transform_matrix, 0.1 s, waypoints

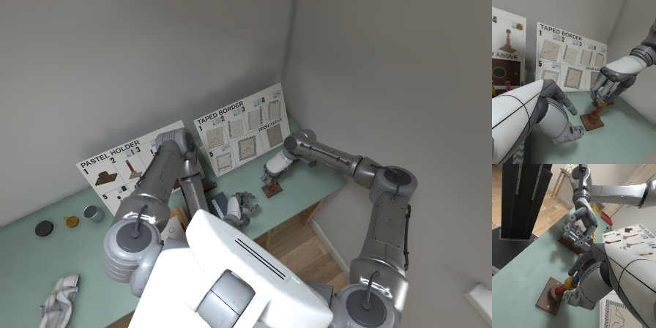R 554 -4 111, 1 1 -100, -68 73 0, 32, tips 15 27 135, 26 74 135, 6 75 135, -11 43 71. L 431 53 112, 49 -58 -64, -76 -64 0, 13, tips 15 -30 134, 17 -71 136, 7 -47 80, -11 -43 71. Base. Camera 57 -23 1139, 46 13 -88, 28 -96 0
right matrix: -0.732 -0.681 0.011 0.554 -0.681 0.732 0.011 -0.004 -0.015 0.000 -1.000 0.111; gripper: 0.032; thumb: 0.015 0.027 0.135; index: 0.026 0.074 0.135; middle: 0.006 0.075 0.135; ring: -0.011 0.043 0.071
left matrix: 0.414 -0.764 0.494 0.431 -0.493 -0.645 -0.584 0.053 0.765 -0.002 -0.644 0.112; gripper: 0.013; thumb: 0.015 -0.030 0.134; index: 0.017 -0.071 0.136; middle: 0.007 -0.047 0.080; ring: -0.011 -0.043 0.071
base: 0.000 0.000 0.000

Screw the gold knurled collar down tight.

right matrix: -0.603 -0.798 0.003 0.553 -0.798 0.603 0.001 -0.003 -0.002 -0.002 -1.000 0.111
left matrix: 0.419 -0.760 0.497 0.431 -0.489 -0.650 -0.582 0.053 0.765 0.001 -0.644 0.113; gripper: 0.012; middle: 0.007 -0.045 0.079
